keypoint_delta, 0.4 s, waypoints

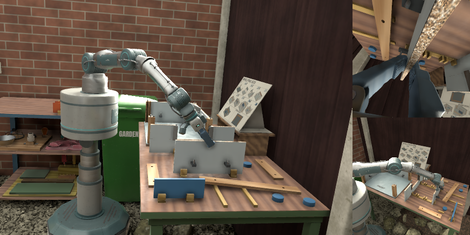R 180 402 1248, 62 78 9, -13 -1 99, 11. Base. Camera 1312, 2 23 97, 100 -7 0

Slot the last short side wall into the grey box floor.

R495405526495502490503502469 B500500500
